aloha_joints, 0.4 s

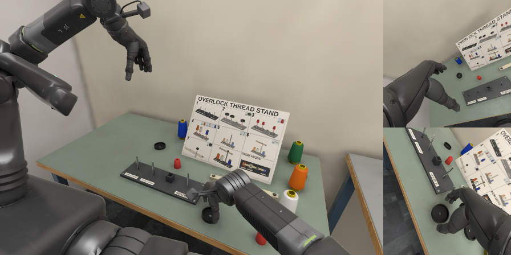R joints 7 97 1 134 78 -45 20, 419 -289 778, 0 0 -100, 87 50 0, 71, tips 15 4 125, 24 90 126, 6 89 125, -10 40 66, -21 39 60. L joints 150 8 -82 66 -86 102 -122, 517 -6 1180, 0 0 -100, -100 0 0, 96, tips 15 12 123, 21 -106 124, 4 -106 125, -13 -107 122, -28 -104 102. Torso joints 126. Base. Camera -48 -371 1333, 84 28 -47, 32 -95 1
[2.618, 0.147, -1.423, 1.146, -1.510, 1.782, -2.125, 1.00, 0.015, 0.012, 0.123, 0.021, -0.106, 0.124, 0.004, -0.106, 0.125, -0.013, -0.107, 0.122, -0.028, -0.104, 0.102, 0.124, 1.688, 0.025, 2.341, 1.360, -0.791, 0.357, 0.74, 0.015, 0.004, 0.125, 0.024, 0.090, 0.126, 0.006, 0.089, 0.125, -0.010, 0.040, 0.066, -0.021, 0.039, 0.060, 0.126, 0.000, 0.000, 0.000]

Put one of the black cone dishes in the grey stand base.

[2.620, 0.147, -1.423, 1.144, -1.509, 1.783, -2.126, 1.00, 0.015, 0.012, 0.123, 0.021, -0.106, 0.124, 0.004, -0.106, 0.125, -0.013, -0.107, 0.122, -0.028, -0.104, 0.102, -0.026, 1.690, 0.081, 2.335, 1.264, -0.728, 0.399, 0.60, 0.015, 0.011, 0.125, 0.024, 0.084, 0.126, 0.006, 0.081, 0.125, -0.010, 0.041, 0.066, -0.021, 0.039, 0.060, 0.125, 0.000, 0.000, 0.000]
